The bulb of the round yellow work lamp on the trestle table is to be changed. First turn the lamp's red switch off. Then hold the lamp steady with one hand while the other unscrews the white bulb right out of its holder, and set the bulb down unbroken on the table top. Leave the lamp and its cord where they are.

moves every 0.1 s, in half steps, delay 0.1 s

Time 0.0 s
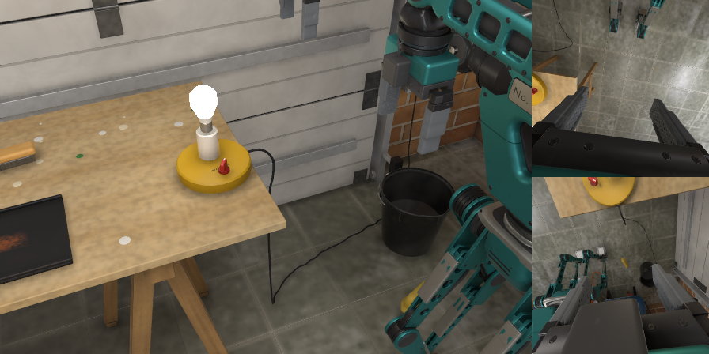C540 R513615505500600500463500593094e570582546 L547613410500600500536500407094e587570350

hold
R491508489500504500500
R478520474503510500500
R467532457504518502500
R458542446505526503500
R452548441507536505500
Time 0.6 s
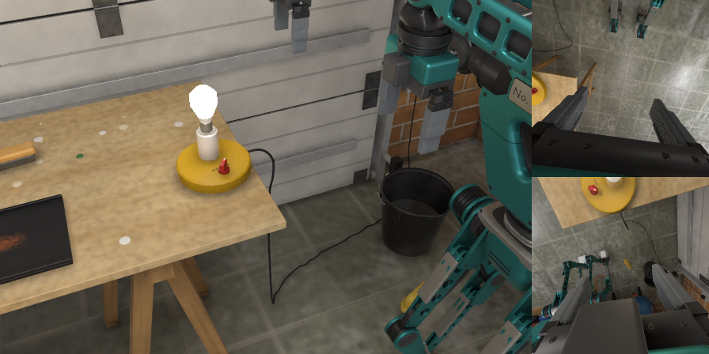C540 R506622496499600503476497597094e564576539 L547613410500600500536500407094e587570350

R449550441508542506500
R449550444510550510500
R449552444510556512500e445482431
R448554447510562515500e436510441
R449558451512572518500e431530448
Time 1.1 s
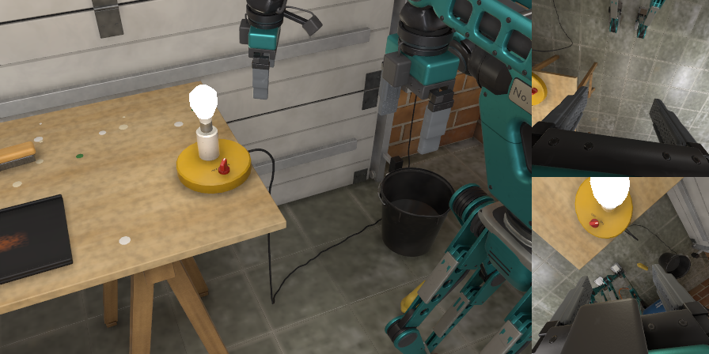C540 R493636480495599515526487596094e550570520 L548613410500600500536500407094e587570350

R450560455513578523500e432540450
R451558460512580527500e438546450
R455558467510582531500e448542450
R460560476510582534500e455540449
R464558485508574535500e466532453
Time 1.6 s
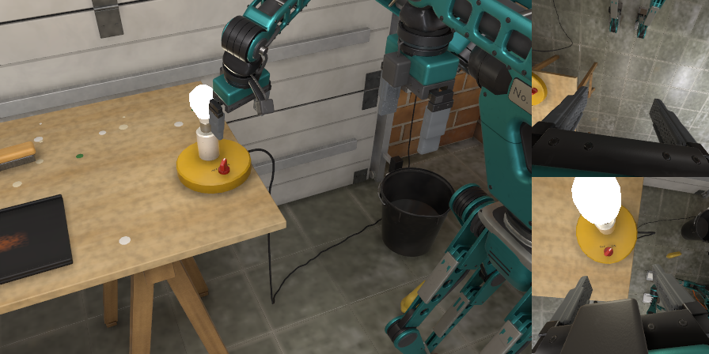C540 R481653470489594533587494548094e534582505 L547613410500600500536500407094e587570350

R471556496507566533500e472534463
R480548504505548525500e479534481
R488538507501524514500e488524495
R494522508501510507500e494512499
hold
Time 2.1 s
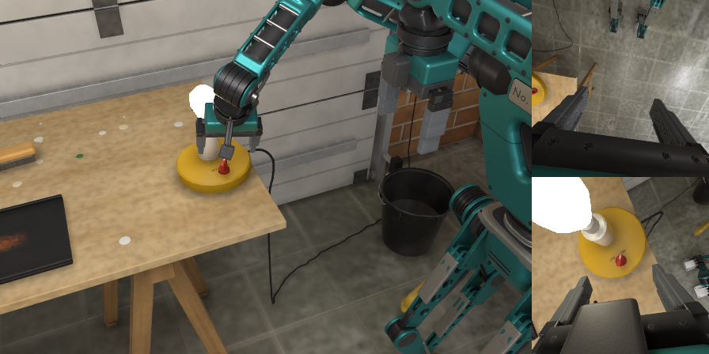C540 R475665470485590541599511513094e529589499 L547613410500600500536500407094e587570350

hold
R500504500500500500460
R496518508500500500460
R493534516502500499460
R492544522500500497460
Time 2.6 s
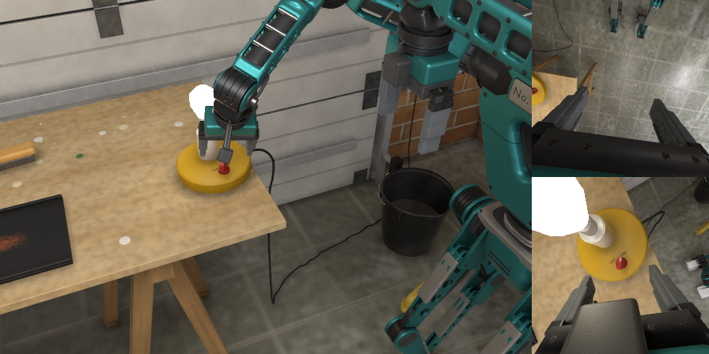C540 R475669472485590541599510512075e528591499 L547613410500600500536500407094e587570350

R491548523500500497460
R492544522500500500468
R495538519
R497526513500500500500e498504494
R496518508e500496490
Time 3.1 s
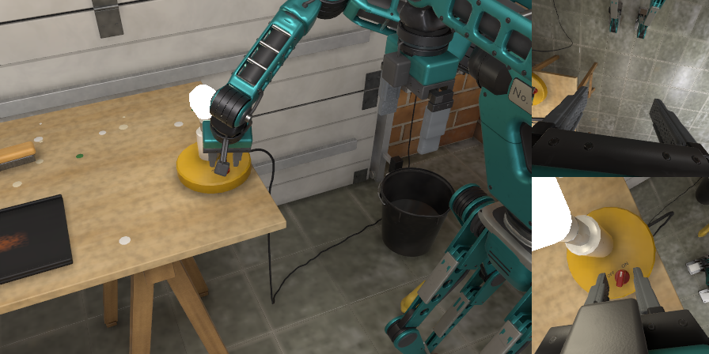C540 R473680477486590542599509512034e526595500 L547613410500600500536500407094e587570350

R498508504
hold
hold
R499500498500500500473
hold
hold
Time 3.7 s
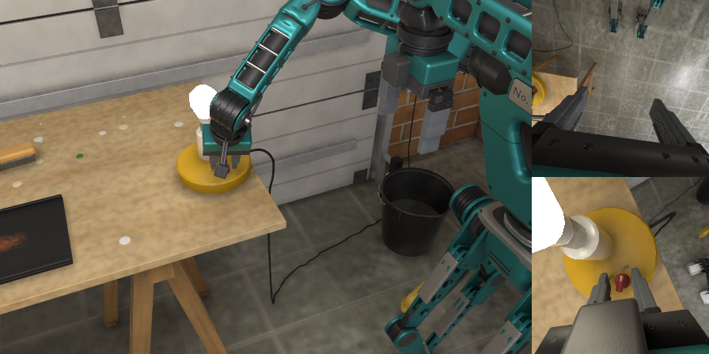C540 R472681478486590542599509512034e526595499 L547613410500600500536500407094e587570350

hold
hold
hold
hold
hold
R500500500500482500500
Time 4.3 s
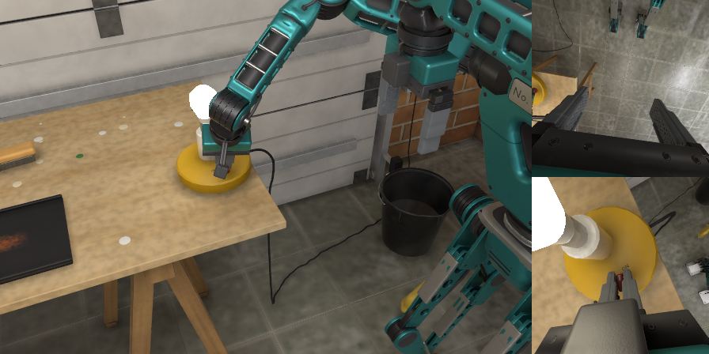C540 R473681478487590542599509512011e526595499 L547613410500600500536500407094e587570350

R497500500502460499500
R497500500502442496500
R497500500502430496492
R497500500503426497500
R499502498505426496500e518498547
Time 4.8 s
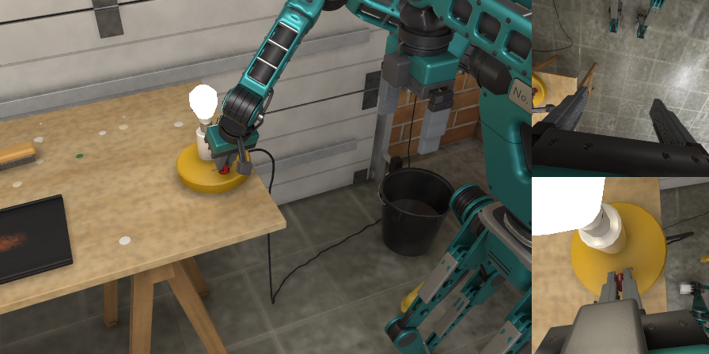C540 R472681477468590531577505564010e530591507 L547613410500600500536500407094e587570350

R499502498505426496500
R499502498505428496500
R499502498503438497500
R499502498503454497500
R500502500502474499504
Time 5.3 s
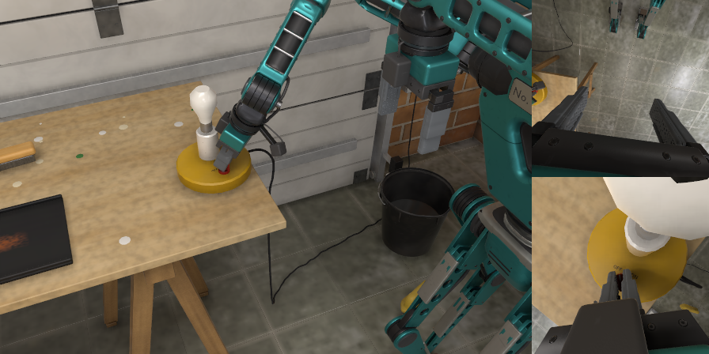C540 R471681477457590511526500597010e534592518 L548613410500600500536500407094e587570350

hold
hold
hold
hold
hold
R500502500500500500511
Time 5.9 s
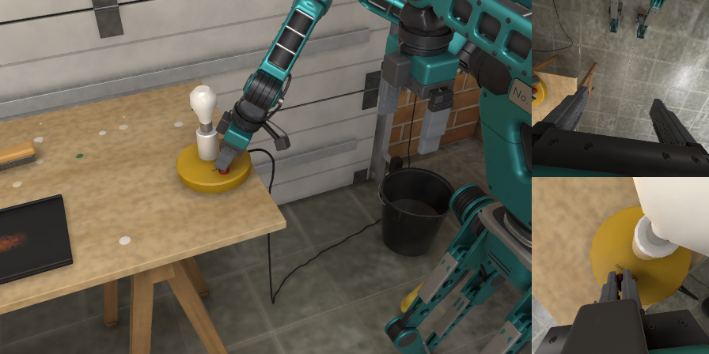C540 R471681476457590510523500597010e535592519 L547613410500600500536500407094e587570350

hold
hold
hold
R504486499500500500540
R513464497500500500540
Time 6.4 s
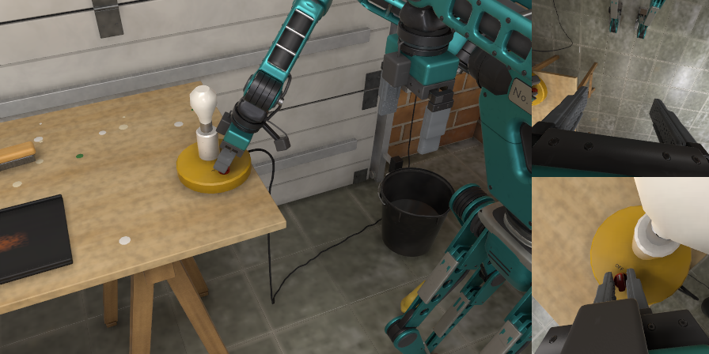C540 R472680476457590510523500597030e535591519 L547613410500600500536500407094e587570350

R520440496497506500540
R522418495492520499540e529478528
R517410499482540500540e529478525
R511412501469564500537
R504416502463582499500 L491506508501498502460
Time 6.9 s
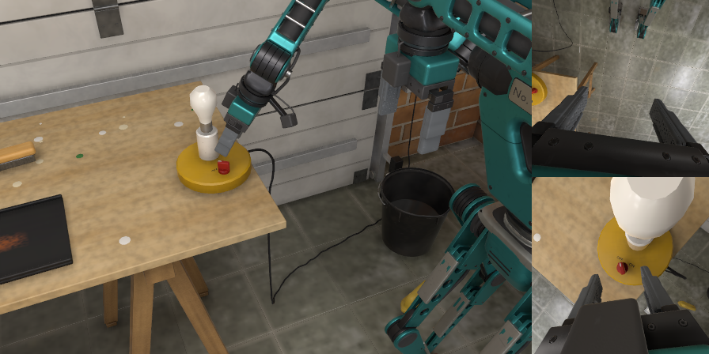C540 R477659476460591509551514585075e542584525 L547613410500600500536500407094e587570350

R499426506462588498500 L473518520505492503460
R496438508463588499500 L452530537509484505460
R493444511466588500500 L437538549514478507460
R490450510469590497500e502488493 L431542555518472509462
R490456510469590497500 L428544557523466509500
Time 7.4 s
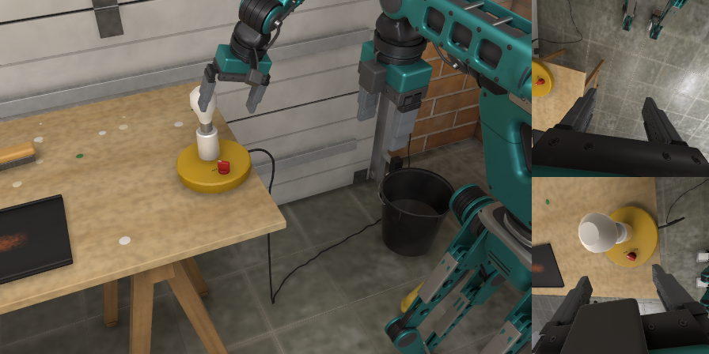C540 R476642478468595507593530519094e545579525 L536620419495600508549509413060e580575356

R489462512471590496500 L426542558529462510500
R487464513473590496500 L428542560532458510500
R487468513476592496500 L428542560536454509500e480530514
R487470516476592496500 L429540561541452505500e480532514
R486474517479592497500 L429538561547450503500e478540511
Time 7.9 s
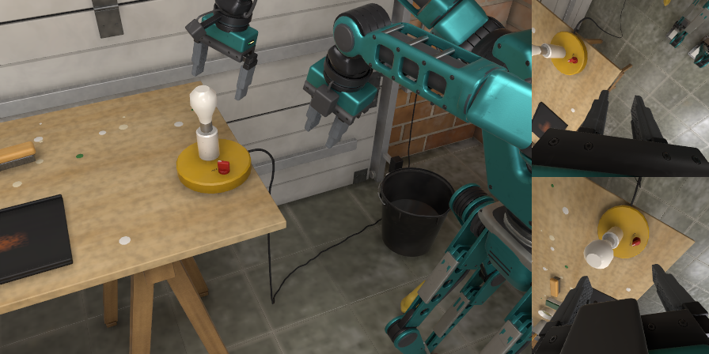C540 R473632481478597505571519433094e545576520 L515632435479593531576535445036e573584362

R484480516481592495500 L429538561551448499500e478546508
R484484516482594494500 L430536560557448494500e478550508
R484486518485594494500 L435534559560450492500
R483488517485594494500e483508483 L439532558562454490500
R484492516486594493500e480516485 L442528556564458486500
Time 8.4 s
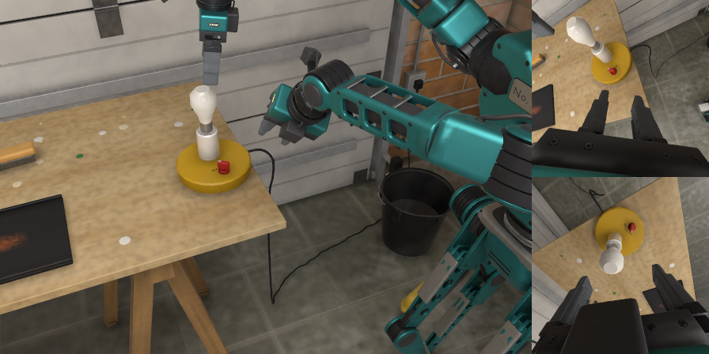C540 R468626486488599503491502400094e542575514 L496642451460570559590544508036e567598365

R484500518489594493500e479512478 L442530556566462482500
R486502517491594492500e483510473 L444530554567466481500
R489504515494588492500e481510474 L448526553562474480500
R490506510496578493500 L452524552553480482500
R494510508498564494500 L460526543537486488500
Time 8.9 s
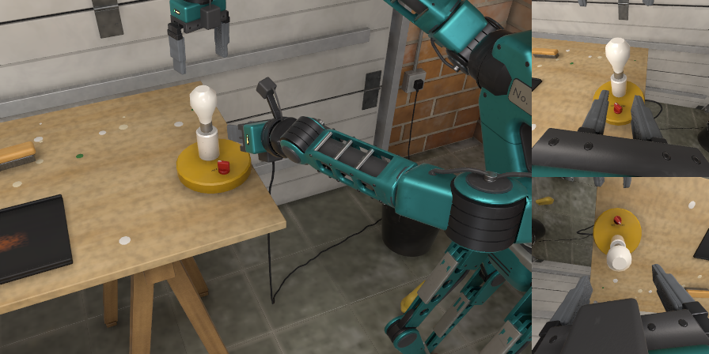C540 R464627490498600501414498450094e537578507 L480651468448534578584506554036e563625376

R497510505499546496500 L473522530
R500506503499528498500 L484514518504498499500
R500502500499512498500 L494506508
hold
hold
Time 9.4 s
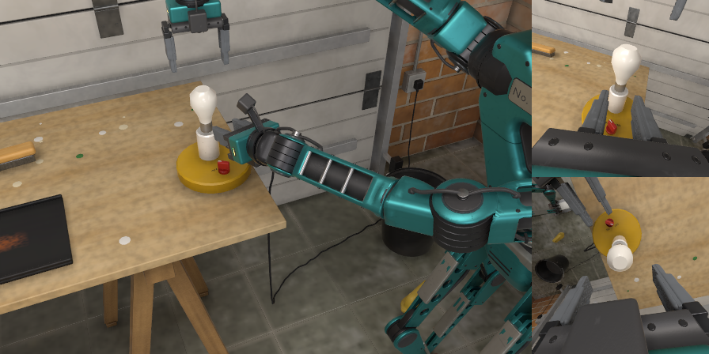C540 R463628491500600500404500473094e535579506 L476654472446530579583500556036e564632385

hold
R500504500 L500502500
R500514500e500514503 L500514500e500516500
R500530500e501532502 L501530502e500532500
R500544500e501542502 L500544503e501542502
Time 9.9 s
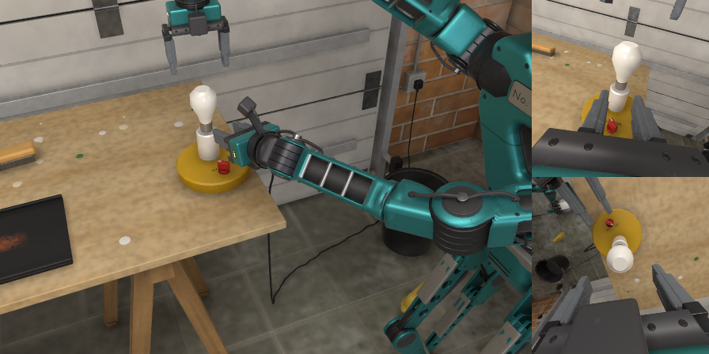C540 R464632491500600500404500472094e535583506 L476658472446529579582500557036e565636385

R500552500e501544504 L497552500e501548504
R500548500e500542503 L500550500e501548502
R500542500e500540500 L500542500e500542500
R500538500e500538500 L499538498e499540498
R500538500e500540500 L500538500e499540498
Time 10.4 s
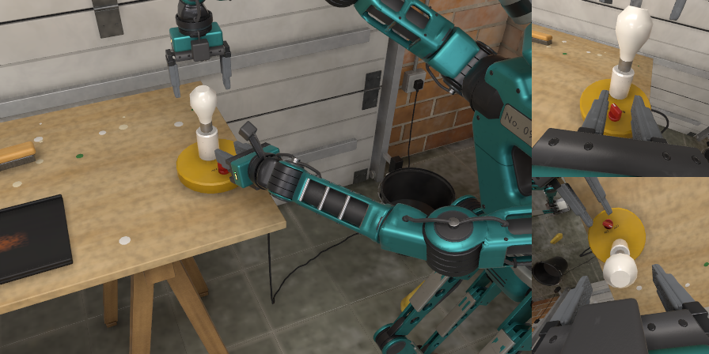C540 R464645491500600500404500472094e535594506 L476671472446529579582500557036e565648386

R500540500e500540500 L500540500e499540498
R500538500e500540500 L500538500e499538498
R500528500e500538497 L499530498e497532497
R500514500e500524497 L500514500e497518497
hold
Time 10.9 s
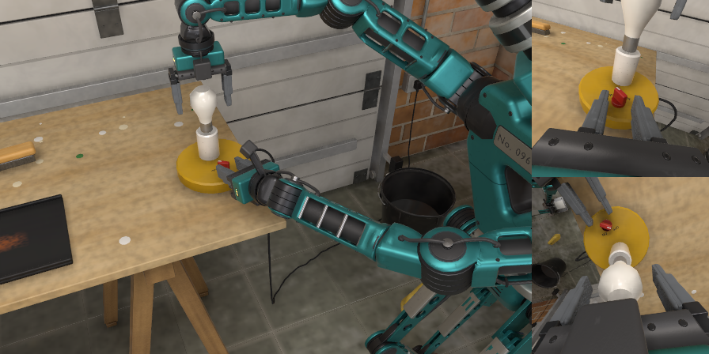C540 R463653491500600500404500472094e535604506 L475679472446529579582500557036e564657385

hold
hold
hold
R500502500500500500493 L500508503
L499514506
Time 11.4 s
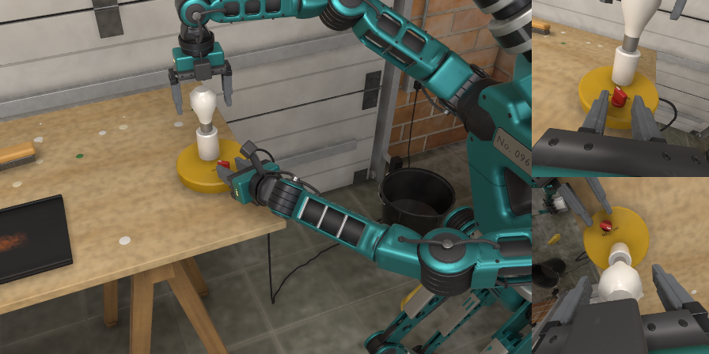C540 R464653491500600500404500472093e535604506 L476680473446529579583500556036e565658386

L500514503
R500500500500500500493 L500512500
L499510498
R501500502500500500493 L500508500
hold
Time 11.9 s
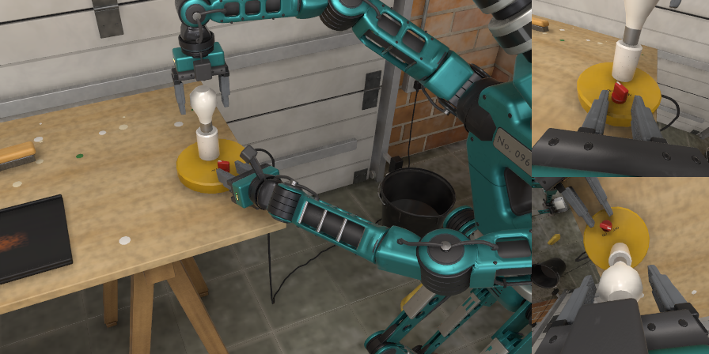C540 R464653491500600500404500472074e535604506 L476682473446529579583500557036e565660387

R498500501500500500496
R497502500500500500493
R499502498500500500493
R500500500500500500493
R500500500500500500493
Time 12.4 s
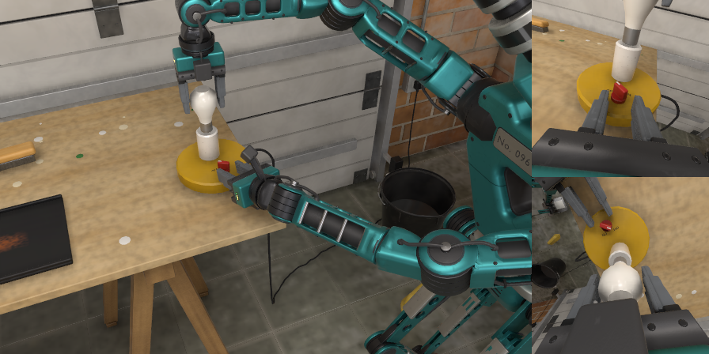C540 R464653491500600500404500472060e535604506 L476682473446529579582500557036e565660387

R500500500500500500493
R500502500500500500493
hold
R500502500500500500493
R500502500500500500504
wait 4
R500502500500486500500
R500502500500470500500 L500508500
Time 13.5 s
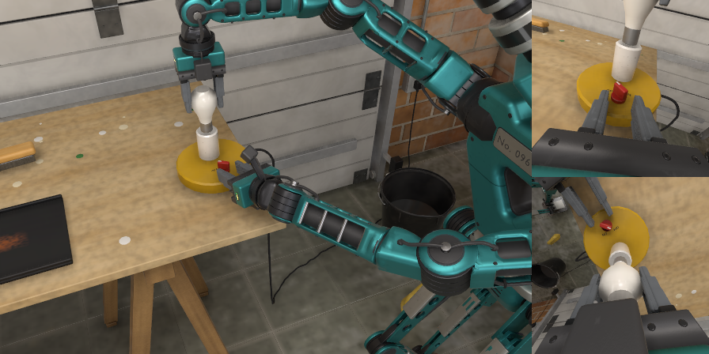C540 R464653491500600500405500469057e535604506 L476682473446529579582500557036e565660387

R500504500500454500500
R500502500500442500500
R500502500500428500504 L499508498
R498502501500418500504
R500500500502410499504
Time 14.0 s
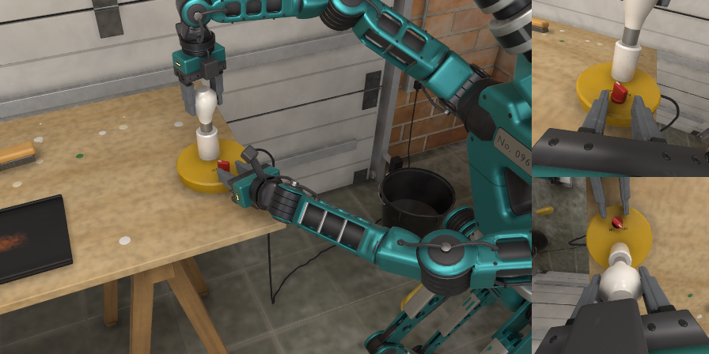C540 R463653491500600500437500422056e535605507 L475682473446529579582500557036e565660387

R500500500502402499500
R498500501500398500500
R498500501500398500500
R498500501500400500504e496512508
R498500501500400500500
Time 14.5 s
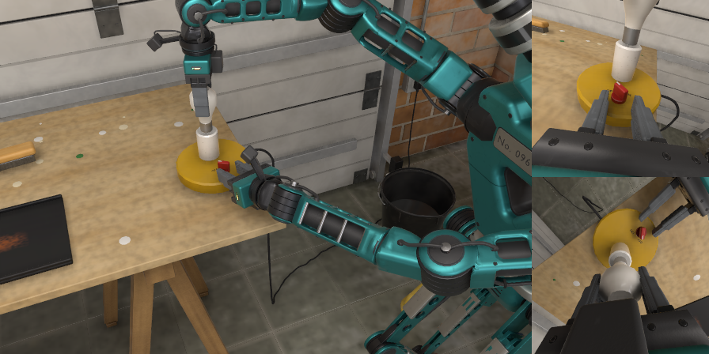C540 R464653491500600500527500404054e535607509 L476682473446528579582500557036e565660387

R498500501500400500500
R498500501500400500500
R498500501500400500500
R498500501500400500500
R498500501500400500500
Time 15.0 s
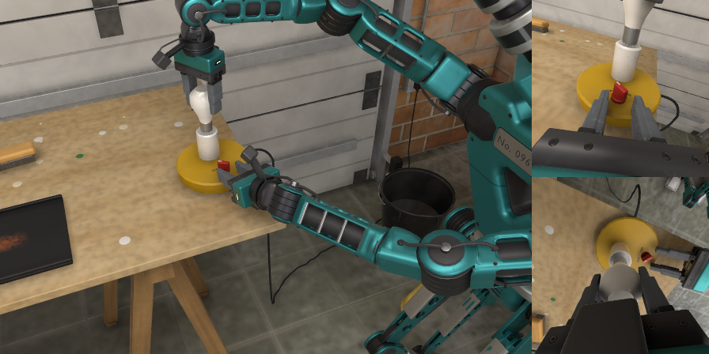C540 R464653491500600500594500467054e534608509 L476682473446528579582500557036e565660387

R500500500500400500500e497510505
R500500500500400500500
R500500500500400500500
R500500500500400500500
R500500500500400500500
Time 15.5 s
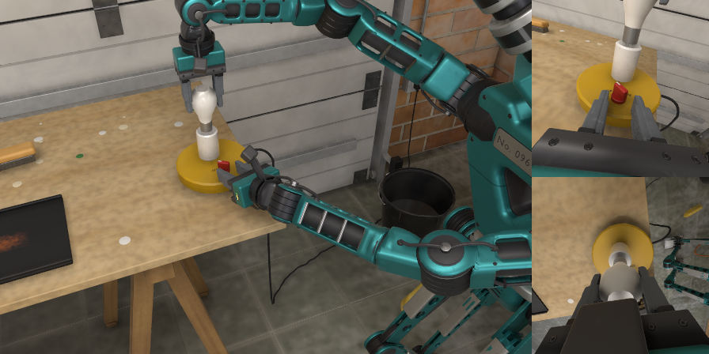C540 R464653491500600500587500550054e534610510 L476682473446528579582500557036e565660387

R500500500500400500500
R500500500500404500500
R500500500500420500500e497510505
R500500500500440500515
R500500500500466500500
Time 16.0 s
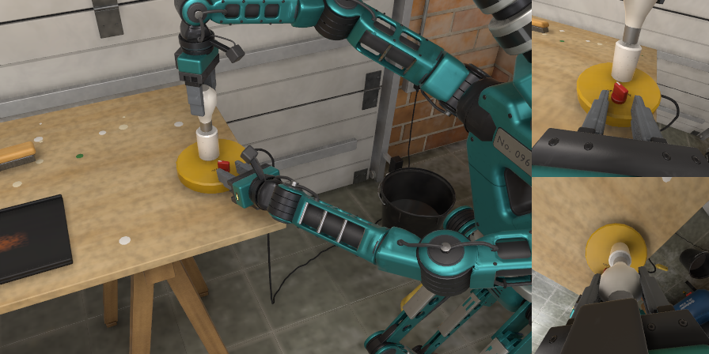C540 R464653491500600500515500599054e533612511 L475682473446528579582500557036e565660387

hold
hold
hold
hold
R499502498500504500500
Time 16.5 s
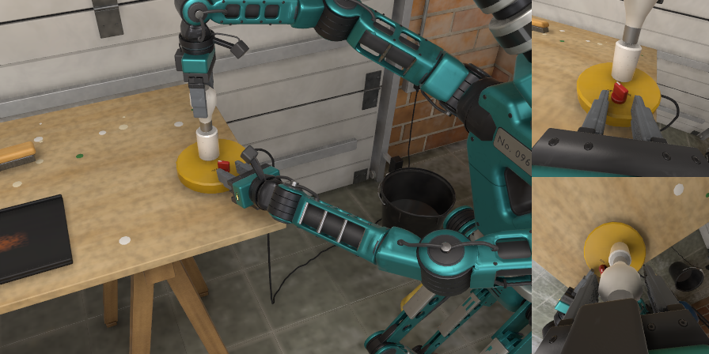C540 R464653491500600500510500600069e533612511 L476682473446528579582500557036e565660387

R499502498500526500500
R500500500500552500500
R498500501500576500500
R498502501500592500500
R500502500500600500500
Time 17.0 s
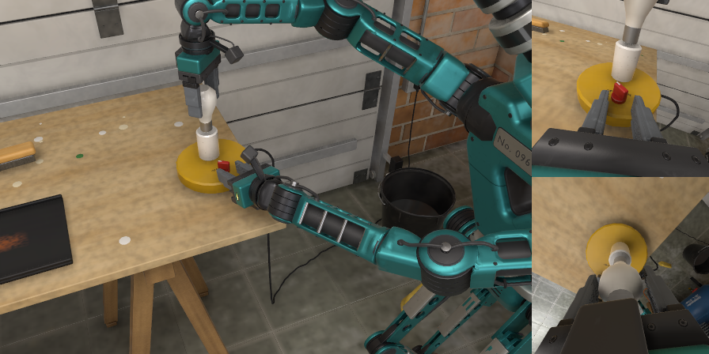C540 R464653491500600500553500585069e533611510 L476682473446528579582500557036e565660387

R500500500500602500500
R497500500500600500500e502502499
R498500501500600500500
R498502501500602500500
R499500498500600500500
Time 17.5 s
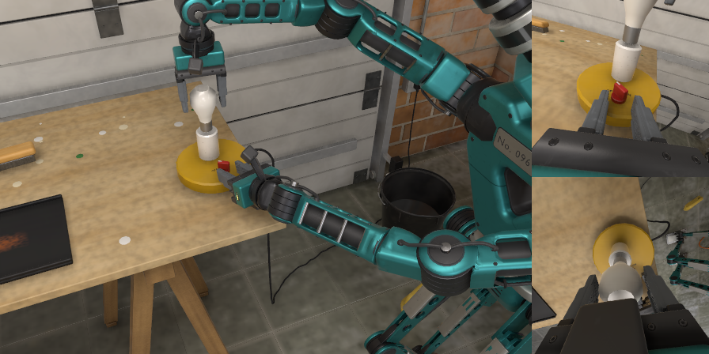C540 R464653491500600500600500504069e534609510 L476682473446528579582500557036e565660387

R500502500500600500500
R500502500500600500500
R500500500500600500500
R498500501500600500500e503498500
R498502501500602500500
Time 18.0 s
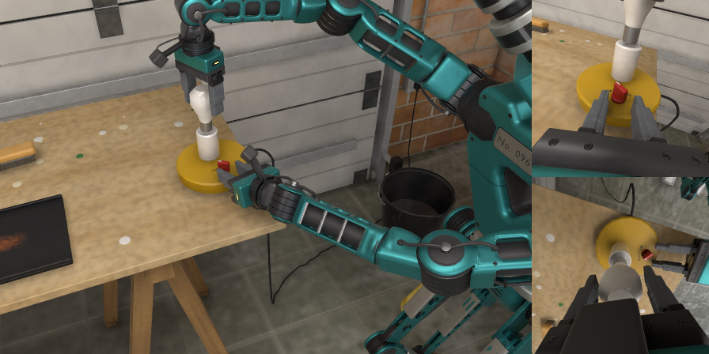C540 R464652491500600500552500415069e534608509 L476682473446529579582500557036e565660387

R498502501500602500500
R499500498500600500500
R500500500500600500500
R498500501500600500500
R500502500500600500500
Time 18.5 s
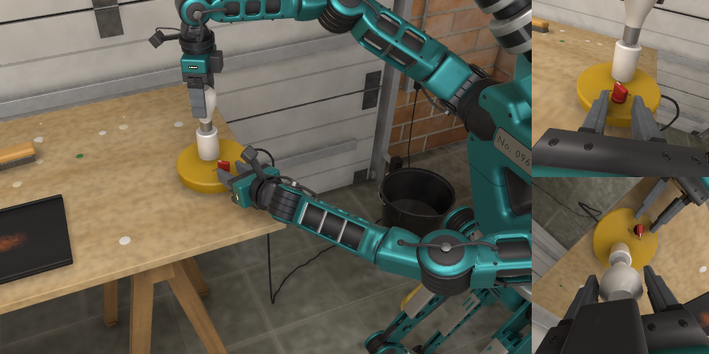C540 R464653491500600500468500405069e535605507 L476682473446529579582500557036e565660387

R499502498500602500500e502498499
R499500498500598500500
R498500501500580500500
R498500501500560500500
R498502501500534500500
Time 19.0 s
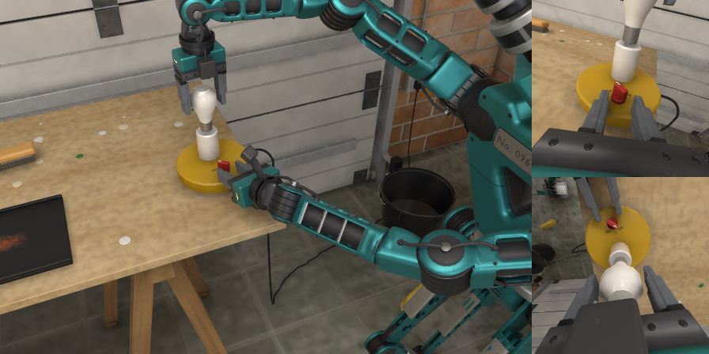C540 R464653491500600500407500463069e535604506 L476682473446528579583500557036e565660387

hold
hold
R500500500500498500493
hold
hold
hold
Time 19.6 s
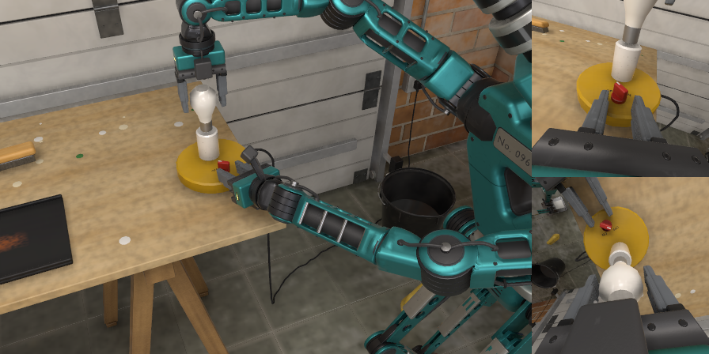C540 R464653491499600500404499472062e536604506 L476682473446528579582500557036e565660387

R500502500502500499493
hold
R500502500499500498493
hold
R500502500500496500500
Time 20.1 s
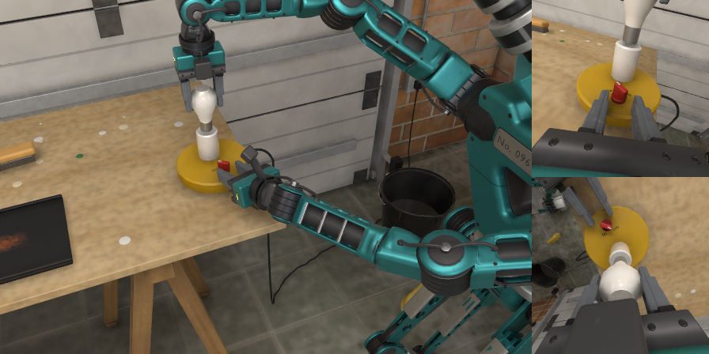C540 R464653491500600500404500472055e535604506 L476682473446528579582500557036e565660387

R498502501500474500500
R498502501500448500500
R500500500500424500500
R500500500500408500500
R500500500500402500500
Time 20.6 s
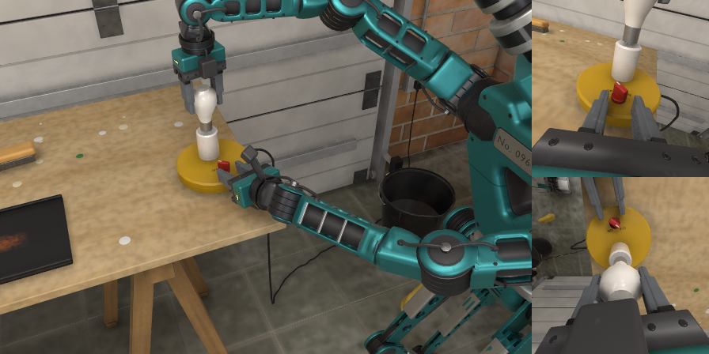C540 R464652491500600500427500432055e535605507 L476682473446528579582500557036e565660387

R500500500500400500500
R500502500500398500500e498512510
R500502500500398500500
R500502500500398500500
R500502500500400500500
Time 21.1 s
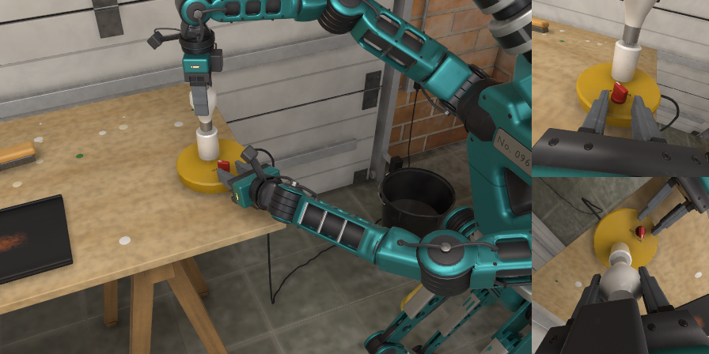C540 R464652491500600500524500403055e535607508 L476682473446528579582500557036e565660387

R500502500500400500500
R500502500500398500500
R500502500500398500500
R500502500500398500500e496510508
R500502500500400500500
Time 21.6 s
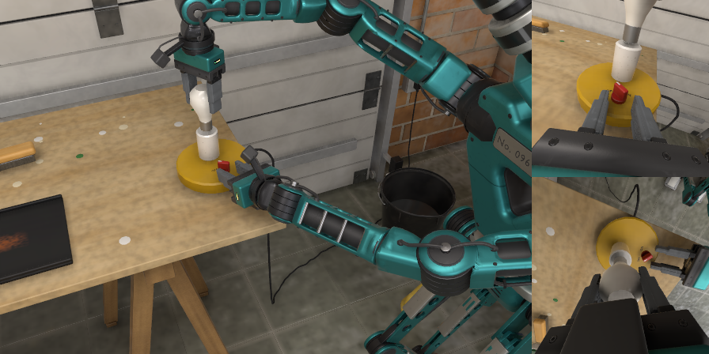C540 R464652491500600500590500456055e534609509 L476682473446528579582500557036e565660387

R500502500500400500500
R500502500500398500500
R500502500500398500500
R500502500500398500500
R500502500500400500500
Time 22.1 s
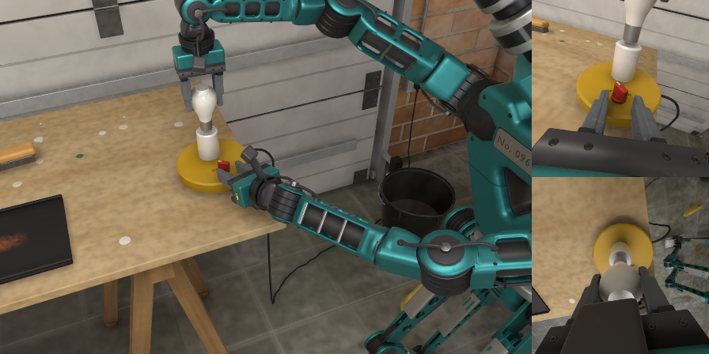C540 R464652491500600500587500549055e534610510 L475682473446528579582500557036e565660387

R500502500500400500500e497512505
R500502500500402500500
R500502500500418500500
R500502500500438500500
R500498500500466500500
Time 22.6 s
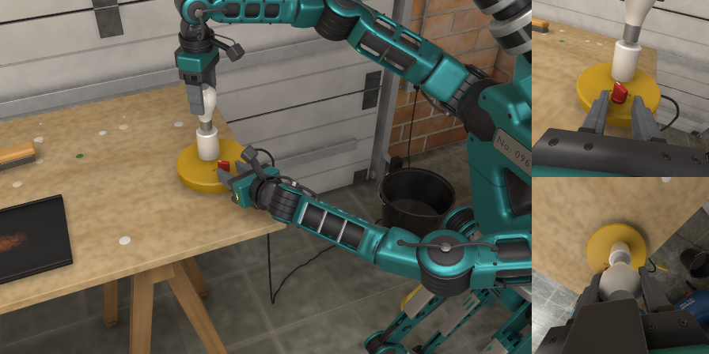C540 R464652491500600500519500598055e533611510 L476682473446528579582500557036e565660387

R498496501
R498496501
R500498500
hold
hold
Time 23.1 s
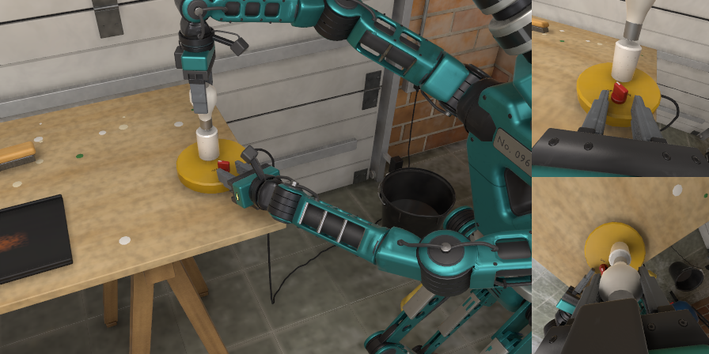C540 R464651491500600500510500600055e533611510 L476682473446528579582500557036e565660387

hold
hold
R497502500
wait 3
R501486494 L507488486
R502472483 L518468472497500500500
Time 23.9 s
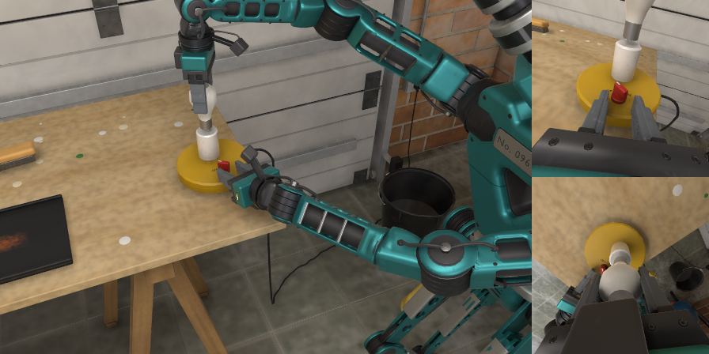C540 R463651491500600500510500599055e533611509 L476682473446529579583500556036e565659385

R507470461 L531450456493502501500
R510478440 L544448446487502497540
R513496422 L550452438483502496540
R516514409 L552458434479504494540
R516534409e489506480 L552462431478506495540
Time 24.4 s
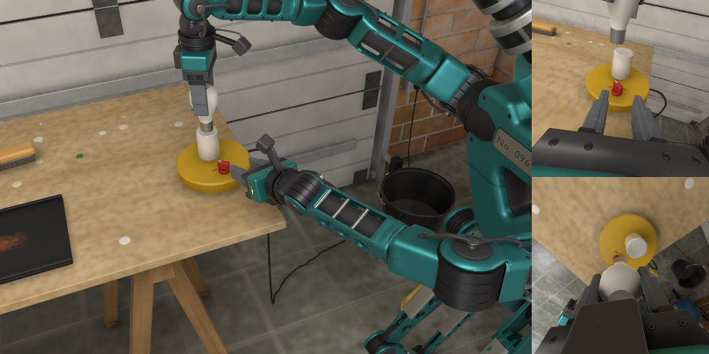C540 R466646476500600500510500599055e533607502 L487669459447538576583504555043e565633362

R514550413e486514483 L554464430479506497540
R511564426e486518486 L555464431481504495538
R510574440e484526490 L555464431482504494500
R507578458 L555468431483504496500
R504576473 L556468430485506497500e551458442
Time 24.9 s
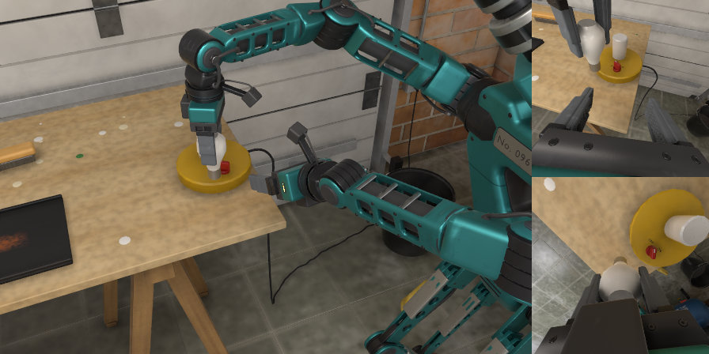C540 R470663455500600500510500599055e529613499 L502659440452553570585510551088e577613346

R503564487 L556468430487506497500
R502548496 L555468431489504496500
R502532499 L550472438490504498500
R500522500 L544476446
R498516501 L534484459496502498500
